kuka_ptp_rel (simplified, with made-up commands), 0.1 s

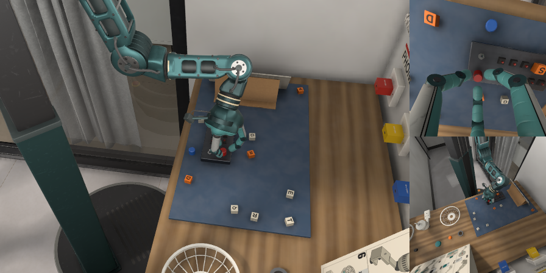R joints 37 10 82 -38 -106 -73, 301 -247 58, 0 0 -100, 87 49 0, 28, tips 0 -22 153, 19 11 153, -20 11 152. Torso joints 811. Base. Camera -122 -846 932, 34 57 -75, 85 -53 -1

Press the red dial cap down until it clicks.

PTP_REL {A1 -0.01, A2 0.03, A3 0.14, A4 -0.03, A5 -0.14, A6 -0.10}
GRIP(29.0)
